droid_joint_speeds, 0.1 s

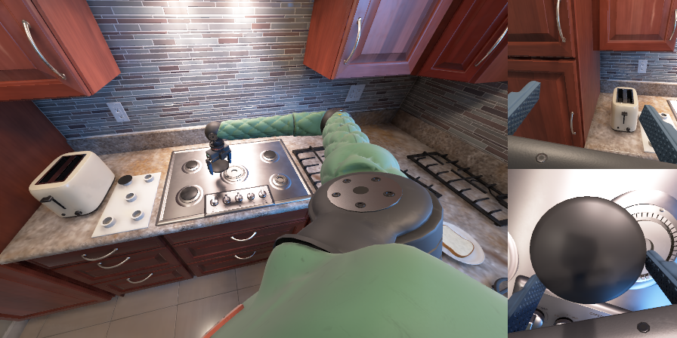R joints 60 66 -73 110 75 -83 -138, 690 -416 94, 0 0 -100, 0 -100 0, 110. L joints -8 56 53 129 -88 56 -21, 561 574 578, 91 -40 -7, -41 -88 -26, 110. Torso joints 854. Base. Head -47 44. Camera 117 -59 702, 49 -53 -69, -73 -69 0

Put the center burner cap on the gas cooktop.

[-0.19, 0.29, -0.02, -0.02, 0.00, 0.24, -0.19, 0.09, 0.00, 0.00, -0.01, -0.01, 0.00, -0.01, 0.00, 0.00, 0.000, 0.000, 0.000, 0.00, 0.00, 0.00]
